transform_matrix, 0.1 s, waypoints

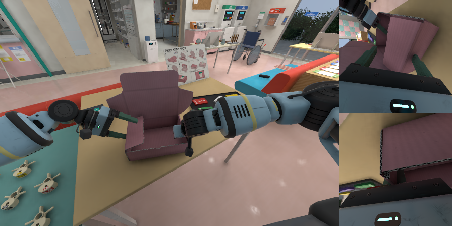R 549 -131 814, 51 1 -86, -2 100 0, 8. L 550 100 894, 2 -82 -57, -1 57 -82, 96. Base. Head -9 41. Camera 218 -14 1253, 74 -12 -66, -16 -99 0
right matrix: -0.863 -0.021 0.505 0.549 -0.017 1.000 0.012 -0.131 -0.505 0.002 -0.863 0.814; gripper: 0.008
left matrix: -1.000 -0.013 0.021 0.550 -0.025 0.567 -0.823 0.100 -0.001 -0.824 -0.567 0.894; gripper: 0.096
base: 0.000 0.000 0.000
head: -0.165 0.721

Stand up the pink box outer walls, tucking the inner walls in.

right matrix: -0.862 -0.024 0.506 0.549 -0.022 1.000 0.010 -0.130 -0.506 -0.003 -0.862 0.814; gripper: 0.000
left matrix: -1.000 -0.012 0.022 0.549 -0.025 0.562 -0.827 0.102 -0.002 -0.827 -0.562 0.888; gripper: 0.062
base: 0.000 0.000 -0.001
head: -0.152 0.732
